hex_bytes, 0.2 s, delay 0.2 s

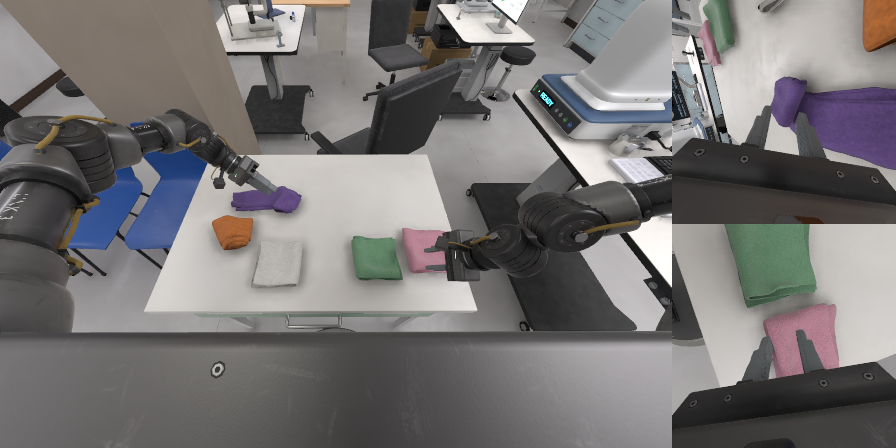R 251 551 239, -31 90 31, 0 -33 94, 34. L -215 558 484, 71 68 -17, -63 72 28, 33. Base. Camera 1434, 0 85 53, 100 0 0

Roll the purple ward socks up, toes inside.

800800800800800800B177EF7E48007647ED7FDB24800800800
